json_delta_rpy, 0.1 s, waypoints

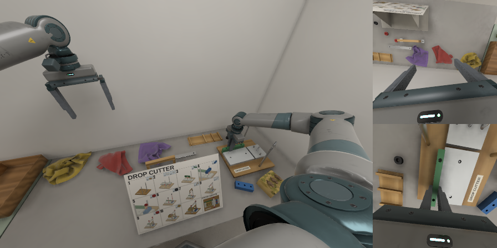R 486 -570 875, 0 1 -100, -98 21 1, 16. L 682 100 1285, 0 0 -100, 0 100 0, 128. Base. Camera 130 -41 1570, 68 -35 -64, -46 -89 0

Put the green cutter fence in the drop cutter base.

{"right": {"position": {"x": 0.1, "y": -0.4, "z": -1.4}, "rotation": {"roll": -0.3, "pitch": -0.5, "yaw": -0.6}, "grip": 0.05}, "left": {"position": {"x": 0.4, "y": -0.6, "z": 0.0}, "rotation": {"roll": -0.1, "pitch": 0.0, "yaw": 0.0}}, "base": {"forward": -0.6, "left": 0.2, "turn_left": 0.0}}
